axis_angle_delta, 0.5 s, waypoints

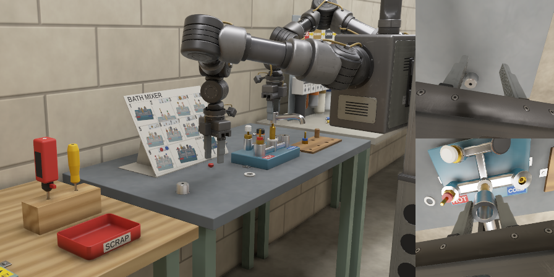R 468 -1 994, 1 0 -100, 15 -99 0, 38. L 401 390 921, 0 0 -100, -98 19 -1, 56. Base. Camera -585 1430 1304, 68 -70 -22, -72 -70 1

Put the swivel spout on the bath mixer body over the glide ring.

right position: -0.1 0.0 -1.3; rotation: -0.21 0.79 0.58 0.2; gripper: 2.9
left position: 0.0 0.0 0.0
base: 0.0 0.0 0.0
